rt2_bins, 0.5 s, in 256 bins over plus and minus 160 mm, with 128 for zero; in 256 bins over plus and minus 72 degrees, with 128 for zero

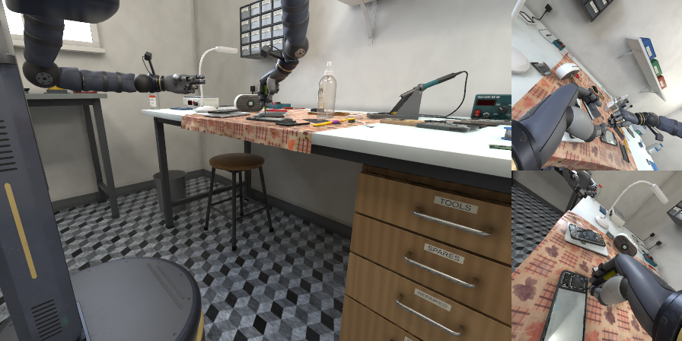R 604 -21 816, 0 16 -99, 16 98 15, 2, tips 16 39 123, 24 56 125, 6 55 124, -10 43 56, -22 42 51. L 471 230 905, 29 -96 0, -96 -29 0, 35, tips 15 -22 124, 24 -72 125, 6 -72 125, -10 -40 66, -22 -39 59. Base. Camera -69 -724 856, 63 72 -29, 75 -66 0

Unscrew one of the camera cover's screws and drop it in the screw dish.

0 128 128 137 128 128 126 255 127 125 130 128 129 129 128 129 129 128 128 128 128 128 128 128 128 128 128 128 128 163 128 128 128 128 128 128 128 128 128 128 128 128 128 128 128 128 128 128
